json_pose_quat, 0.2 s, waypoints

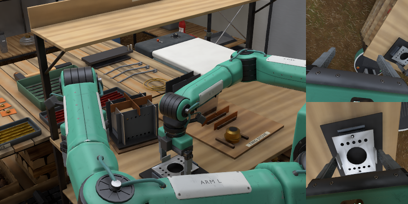R 518 51 47, 0 0 -100, -96 29 1, 106. L 579 349 225, 0 0 -100, 0 -100 0, 110. Base. Camera -44 914 820, 53 -71 -47, -81 -59 -2
{"right": {"position": [0.518, 0.051, 0.047], "rotation": [0.000, 0.598, -0.802, -0.003], "gripper": 0.106}, "left": {"position": [0.579, 0.349, 0.225], "rotation": [0.001, 1.000, 0.001, -0.001], "gripper": 0.110}, "base": [0.000, 0.000, 0.000]}

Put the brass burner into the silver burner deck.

{"right": {"position": [0.519, 0.050, 0.074], "rotation": [0.006, 0.599, -0.801, 0.001]}, "left": {"rotation": [0.001, 1.000, 0.001, 0.000]}}
